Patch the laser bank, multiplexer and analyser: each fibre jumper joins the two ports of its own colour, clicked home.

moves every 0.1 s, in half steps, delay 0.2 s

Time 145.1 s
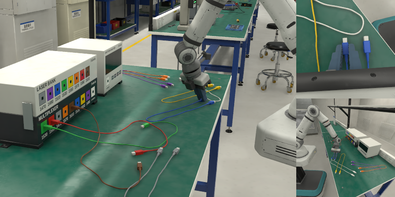C519 R559627632538586534566500425012e582498591

R469460480500474500500
R446452467500458500500
R422454452500446500500
R409462443500438500500
R401470441500436500500
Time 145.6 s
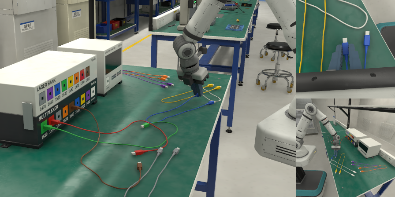C519 R550618626528586542583500444012e586493581

R401474439498436500500
R399478439498438502500
R399482441500438502500
R397486440500438500500
R397488440500438500500
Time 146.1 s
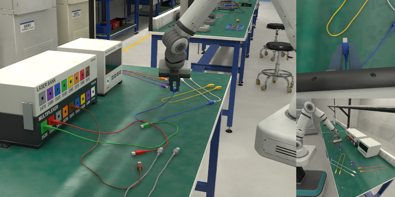C519 R523611610500587550600500499012e585492570

R397492440498438502500
R397494442498438502500
R395496444500440502500
R395500444500442500500
R393502446500442500500
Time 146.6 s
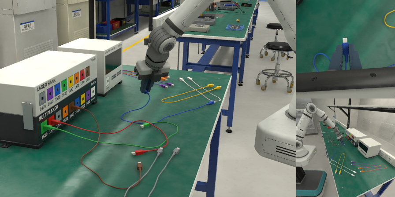C519 R495608593473587542584500555012e579496566

R394504450498444502500
R394510454498446502500
R398516459500450502500
R412520469500462500500
R431520482500474500500
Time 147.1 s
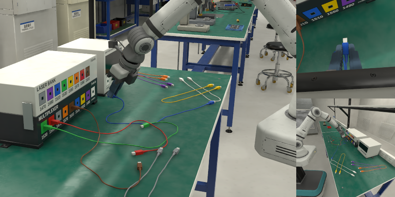C519 R467610579456587523545500589012e566506565

R454520494498484502500
R472516501
R488508501500498500500
hold
hold
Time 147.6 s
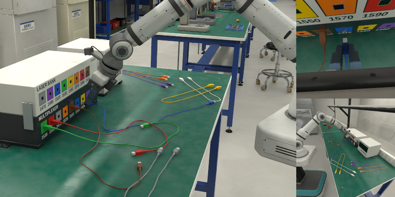C519 R452614575452587514528500596012e559515565

hold
hold
R496500504
R490498505500500502500
R488500505
R488498503
